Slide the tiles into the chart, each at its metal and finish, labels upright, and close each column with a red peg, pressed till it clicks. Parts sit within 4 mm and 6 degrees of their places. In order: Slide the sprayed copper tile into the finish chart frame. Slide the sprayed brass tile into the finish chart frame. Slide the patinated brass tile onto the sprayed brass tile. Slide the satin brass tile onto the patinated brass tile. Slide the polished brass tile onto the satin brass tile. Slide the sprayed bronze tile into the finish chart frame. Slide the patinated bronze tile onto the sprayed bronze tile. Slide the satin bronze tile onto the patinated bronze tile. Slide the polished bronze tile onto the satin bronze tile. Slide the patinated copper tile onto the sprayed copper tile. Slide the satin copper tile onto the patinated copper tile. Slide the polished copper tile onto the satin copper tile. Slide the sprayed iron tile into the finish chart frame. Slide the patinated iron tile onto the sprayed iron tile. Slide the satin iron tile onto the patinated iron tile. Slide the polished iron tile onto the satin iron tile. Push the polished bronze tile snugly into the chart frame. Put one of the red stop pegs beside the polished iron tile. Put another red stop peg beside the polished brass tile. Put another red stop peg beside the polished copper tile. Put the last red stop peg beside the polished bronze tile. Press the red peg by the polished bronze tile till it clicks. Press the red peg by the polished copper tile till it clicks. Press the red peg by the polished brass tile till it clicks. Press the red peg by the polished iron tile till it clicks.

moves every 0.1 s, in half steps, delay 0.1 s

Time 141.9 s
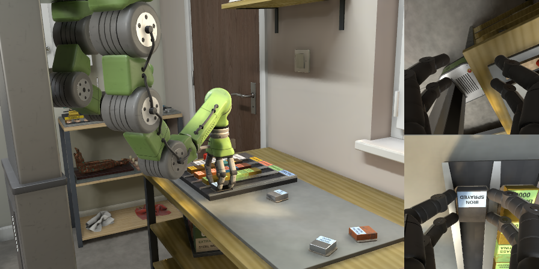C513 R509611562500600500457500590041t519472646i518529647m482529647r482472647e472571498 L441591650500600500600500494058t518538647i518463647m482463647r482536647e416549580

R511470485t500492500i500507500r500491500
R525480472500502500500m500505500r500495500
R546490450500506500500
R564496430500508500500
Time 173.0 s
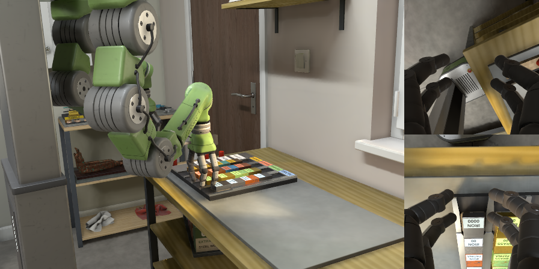C513 R495606555501600500458500591046t519469647i518531647m482530647r482469646e464567489 L441590650500600500600500494058t518538647i518463647m482463647r482536647e416549581

hold
hold
hold
hold
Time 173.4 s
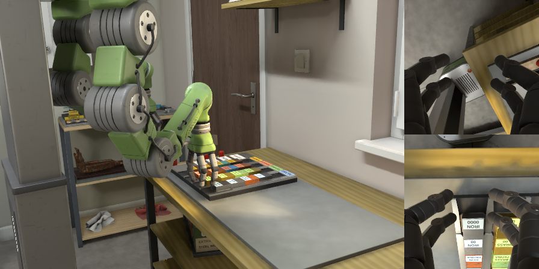C513 R495606555501600500458501591046t519469647i518531647m482530647r482469646e464567489 L441591651500600500600500494058t518538647i518463647m482463647r482536647e416549581

R499500497
R500502496
hold
hold
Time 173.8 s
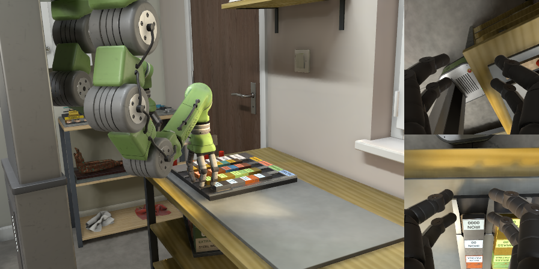C513 R495606555501600500458501591046t519469647i518531647m482530647r482469646e464567488 L441591650500600500600500494058t518538647i518463647m482463647r482536647e416549581

hold
R500498500t500506500i500494500m500494500r500505500
R501500503t500511500i500488500m500489500r500511500
R503506504t500512500i500488500m500488500r500512500
R502514501t500505500i500496500m500496500r500505500
R501522498t500506499i500492498m500492498r500508498
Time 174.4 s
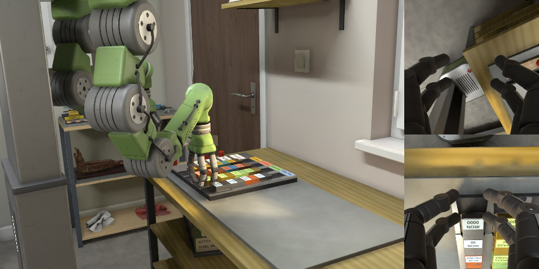C513 R496607556501600500458501591027t519479647i518522647m482522647r482478647e464567489 L441590650500600500600500494058t518538647i518463647m482463647r482536647e416549581

R501528498t500502500i500497500m500497500r500502500
R504522500t500503499i500495499m500496499r500504499
R511510504t500509497i500488496m500488496r500512496
R525502509t500501500i500499500m500499500r500501500
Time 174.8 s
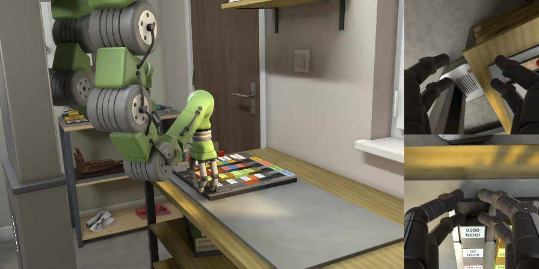C513 R497612556501600500458501591016t519483646i518516646m482516646r482483646e465569489 L441590650500600500600500494058t518538647i518463647m482463647r482536647e416549581

R535500515t500505499i500492498m500492498r500507498
R545498518t500496502i500506503m500505503r500495503
R545498518i500505502
R540498515
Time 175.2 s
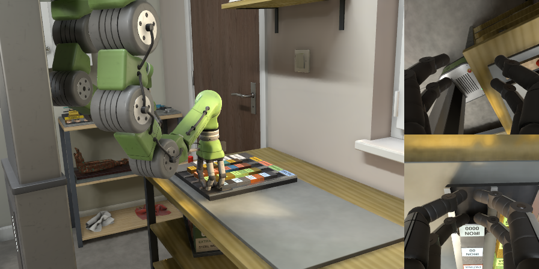C513 R503612559500600499458501591007t519487645i518510645m482510645r482489644e468568494 L441591650500600500600500494058t518538647i518463647m482463647r482536647e416549581

R530498512m500503500
R518498505
R504498500m500501500
R490496494
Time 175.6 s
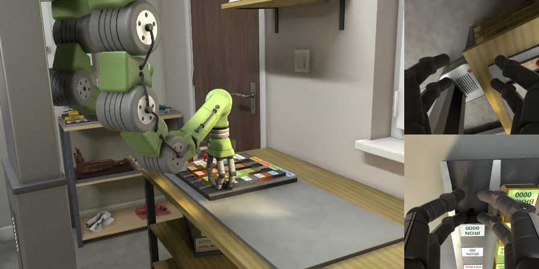C513 R510612562500600499458501591016t519484647i518516647m482515646r482484647e471567498 L441591651500600500600500494058t518538647i518463647m482463647r482536647e416549580

R474492485
R452492475
R435492473
R431496492
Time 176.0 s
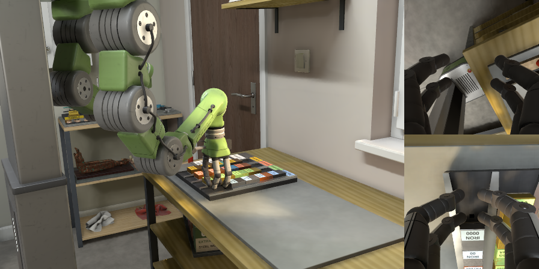C513 R505611560501600500458500591016t519484647i518516647m482516647r482484647e468568494 L441591651500600500600500494058t518538647i518463647m482463647r482536647e416549580

R441498520
R453500547
R466500561
R482504552
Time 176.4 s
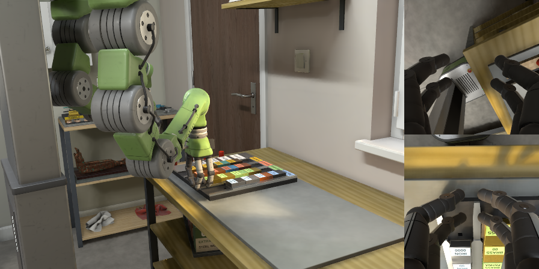C513 R491610565501600500458501591016t519484647i518516647m482516647r482484647e466568497 L441590650500600500600500494058t518538647i518463647m482463647r482536647e416549581

R499508534
R519506520
R532502516
R543498517
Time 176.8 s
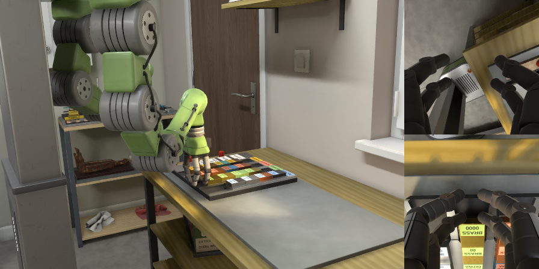C513 R493612572501600499458501591016t519484647i518516647m482516647r482484647e468567503 L441591651500600500600500494058t518538647i518463647m482463647r482536647e416549580

R545498518
R541498516
R532498513
R518498505
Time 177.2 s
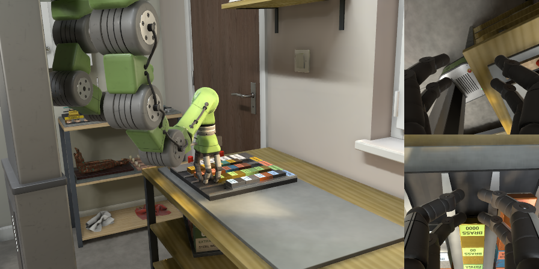C513 R501612576500600499458501591016t519484647i518516647m482516647r482484647e472565508 L441591651500600500600500494058t518538647i518463647m482463647r482536647e416549580

hold
R489496491
R474492485
R451492477
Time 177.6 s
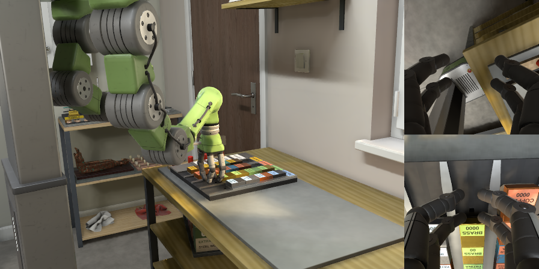C513 R502612577500600500458501591016t519484647i518516647m482516647r482484647e472565507 L441590650500600500600500494058t518538647i518463647m482463647r482536647e416549580

R434492475
R433496492
R442498518
R454500545
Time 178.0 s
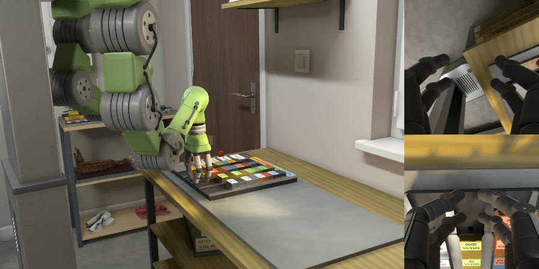C513 R490610573501600500458500591016t519484647i518516647m482516647r482484647e467567502 L441590650500600500600500494058t518538647i518463647m482463647r482536647e416549580

R466500561
R482504552
R498508533
R519506520
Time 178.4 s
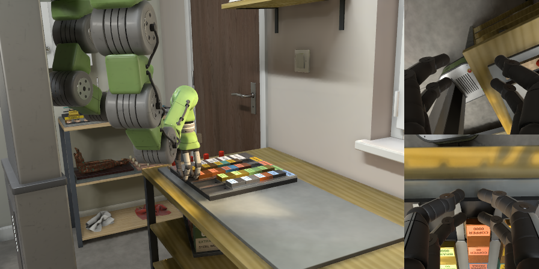C513 R483611585501600499458501591016t519484647i518516647m482516647r482484647e467565512 L441591651500600500600500494058t518538647i518463647m482463647r482536647e416549580

R534500517
R543498517
R547498519
R541500516
